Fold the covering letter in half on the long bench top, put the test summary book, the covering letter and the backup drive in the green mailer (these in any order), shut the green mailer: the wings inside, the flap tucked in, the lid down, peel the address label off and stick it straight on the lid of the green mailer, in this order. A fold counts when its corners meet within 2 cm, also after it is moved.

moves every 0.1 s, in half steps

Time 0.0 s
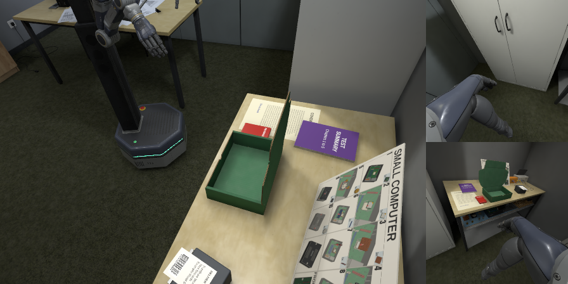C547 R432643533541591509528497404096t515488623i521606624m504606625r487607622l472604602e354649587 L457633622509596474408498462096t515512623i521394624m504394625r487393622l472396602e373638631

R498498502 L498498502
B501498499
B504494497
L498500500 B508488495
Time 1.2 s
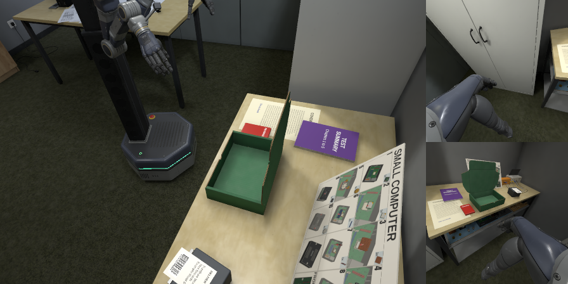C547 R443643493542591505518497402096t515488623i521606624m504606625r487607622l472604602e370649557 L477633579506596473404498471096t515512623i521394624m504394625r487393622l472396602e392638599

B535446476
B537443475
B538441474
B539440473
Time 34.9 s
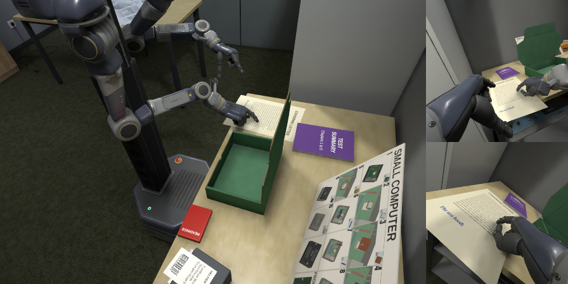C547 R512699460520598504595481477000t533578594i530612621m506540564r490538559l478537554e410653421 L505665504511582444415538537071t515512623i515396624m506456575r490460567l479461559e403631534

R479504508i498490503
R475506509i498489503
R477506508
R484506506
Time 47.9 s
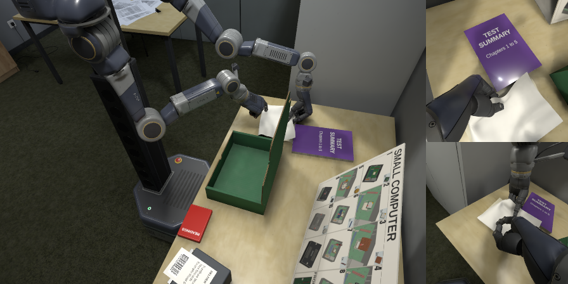C547 R523688465489594531599513495000t533578594i529609622m506540564r490538559l478537554e434650415 L561695454435575486427443537000t515462626i517451625m506456564r490458557l478458552e504630499

R526520519
R509530509
R495530509
R486522516
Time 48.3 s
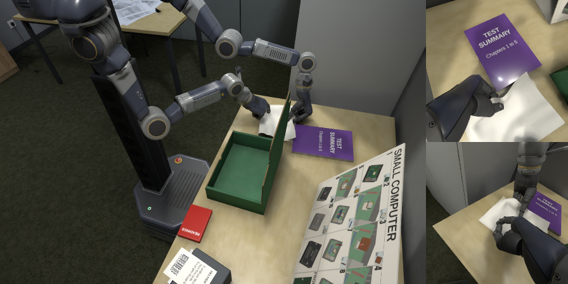C547 R526694469489594532599513495000t533578594i529610621m506540564r490538559l478537554e437649415 L561695454435575486427443537000t515462626i517451625m506456564r490458557l478458552e504630499

R478512522
R471506529
R469504533
R471504531i501496501
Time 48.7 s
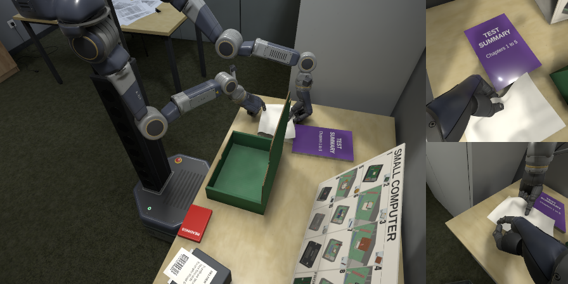C547 R522695474490594532599512495000t533578594i528613620m506540564r490538559l478537554e434650417 L561695454435575486427443537000t515462626i517451625m506456564r490458557l478458552e504630499

R480504518i501495502
R488500505i501495502
R493484495i500494502
R498466484498498502500
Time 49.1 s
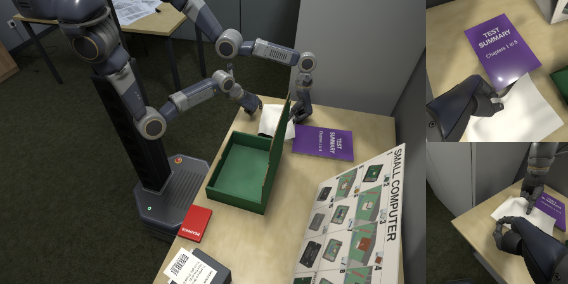C547 R520693475489594531599513495000t533578594i529608622m506540564r490538559l478537554e433651417 L561695454435575486427443537000t515462626i517451625m506456564r490458557l478458552e504630499

R501462468492500503500i499500500
R501468450486500501500i500502500
R501480430478500502500
R499488414470500503500i500501500
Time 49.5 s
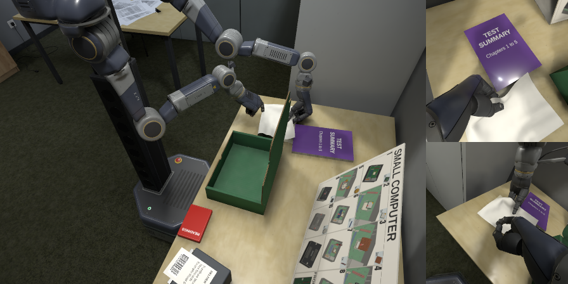C547 R520688463488597519599514494000t533578594i529609622m506540564r490538559l478537554e433650416 L561695454435575486427443537000t515462626i517451625m506456564r490458557l478458552e504630499

R499492412468500503500
R500496420470500503500
R500504440476500502500
R500514462484498502500
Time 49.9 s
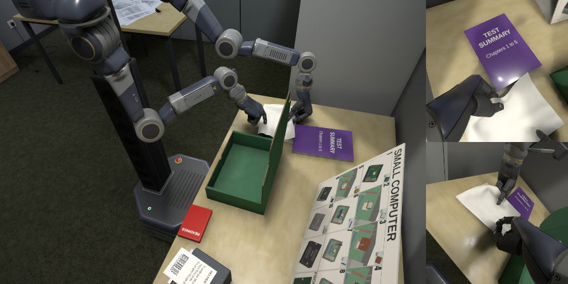C547 R520688446486599500599514491000t533578594i529609622m506540564r490538559l478537554e432650415 L561695454435575486427443537000t515462626i517451625m506456564r490458557l478458552e504630499

R498526482
R497530494
R488526497
R475518494
